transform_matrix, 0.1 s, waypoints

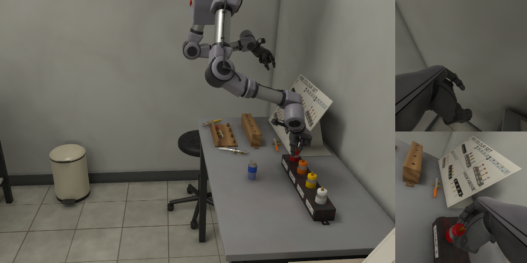R 320 -418 90, 0 0 -100, 65 76 0, 24, tips 15 27 124, 22 66 125, 5 65 125, -11 40 59, -27 38 53. L 388 301 253, 36 -30 -88, -64 -77 0, 28, tips 15 -17 125, 23 -76 126, 5 -43 74, -11 -40 66, -27 -38 59. Base. Camera -218 -1799 826, 9 91 -42, 100 -9 1
right matrix: -0.764 0.646 -0.002 0.320 0.646 0.764 0.004 -0.418 0.004 0.002 -1.000 0.090; gripper: 0.024; thumb: 0.015 0.027 0.124; index: 0.022 0.066 0.125; middle: 0.005 0.065 0.125; ring: -0.011 0.040 0.059; little: -0.027 0.038 0.053
left matrix: 0.675 -0.643 0.361 0.388 -0.568 -0.766 -0.302 0.301 0.470 -0.001 -0.883 0.253; gripper: 0.028; thumb: 0.015 -0.017 0.125; index: 0.023 -0.076 0.126; middle: 0.005 -0.043 0.074; ring: -0.011 -0.040 0.066; little: -0.027 -0.038 0.059
base: 0.000 0.000 0.000

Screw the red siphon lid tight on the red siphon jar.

right matrix: -0.729 0.685 0.002 0.317 0.685 0.729 -0.004 -0.425 -0.004 -0.002 -1.000 0.088; gripper: 0.009; thumb: 0.017 0.049 0.117; index: 0.021 0.055 0.121; middle: 0.005 0.053 0.120; ring: -0.011 0.041 0.057; little: -0.027 0.039 0.051
left matrix: 0.673 -0.648 0.357 0.388 -0.575 -0.762 -0.299 0.301 0.466 -0.004 -0.885 0.252; middle: 0.005 -0.044 0.073; ring: -0.011 -0.041 0.066
